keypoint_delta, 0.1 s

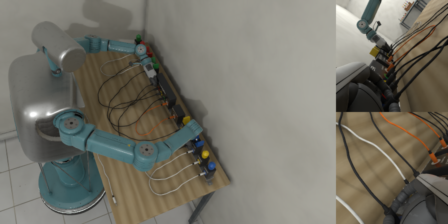R 245 1243 709, 35 90 -25, -39 38 84, 0, tips 20 36 106, 19 58 109, 7 45 63. L 59 1244 1120, 35 91 -24, -39 37 84, 0, tips 19 -36 105, 19 -57 108, 6 -45 63. Base. Camera 1295, 9 80 60, 99 -11 0

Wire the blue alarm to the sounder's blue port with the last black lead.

R500499500499502506503498498t501523485i505477483m500500499 L500499501503498496500502504t502478486i505522484m500500500 B500500500
